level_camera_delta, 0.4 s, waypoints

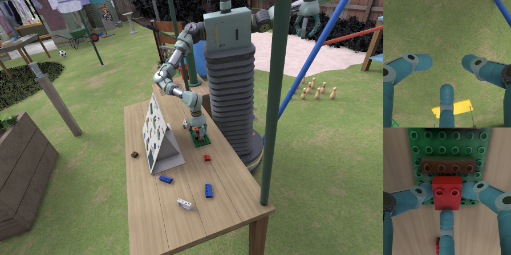R -71 751 908, 0 100 -1, 96 0 -28, 33, tips 0 -25 147, 22 13 147, -21 12 147. L 526 334 1098, 0 100 0, -45 0 89, 40, tips 0 28 147, 24 -14 147, -24 -14 147. Base. Camera 802, -10 60 79, 99 16 0

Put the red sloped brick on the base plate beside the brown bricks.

R501516500498501499485t500505499i495495498m502498499 L500500500500500500501i501500501m500500500 B500500500
